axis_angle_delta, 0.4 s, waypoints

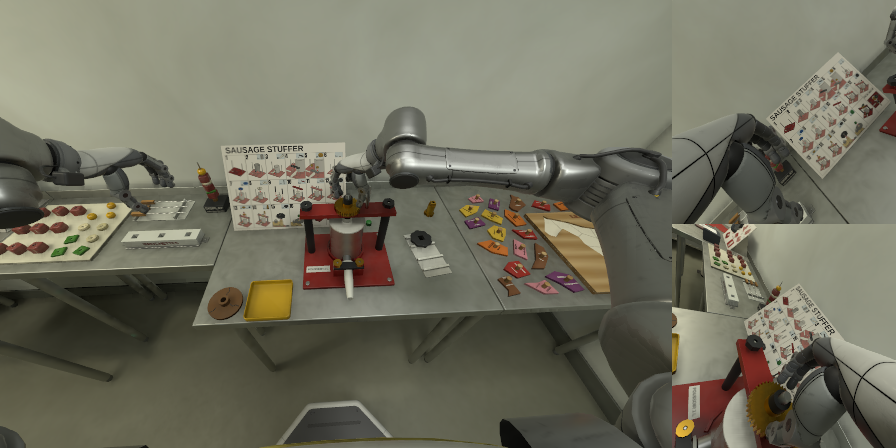R 612 -62 240, 0 2 -100, 70 71 1, 51, tips 13 17 134, 25 84 136, 7 85 135, -11 43 69. L 558 379 314, 17 -5 -98, -95 26 -17, 60, tips 12 -13 134, 25 -89 135, 7 -89 136, -11 -90 132. Base. Head -3 46. Camera 136 -3 637, 69 -4 -72, -5 -100 0

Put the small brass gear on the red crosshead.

right position: 0.0 0.0 0.7; gripper: 5.6; thumb: 0.0 -0.2 0.0; index: 0.0 0.3 0.0; middle: 0.0 0.2 0.0; ring: 0.0 0.0 0.2
left position: 0.0 0.0 0.0; thumb: 0.0 0.1 0.0; middle: 0.0 -0.1 0.0; ring: 0.0 0.0 0.0
base: 0.0 0.0 0.0
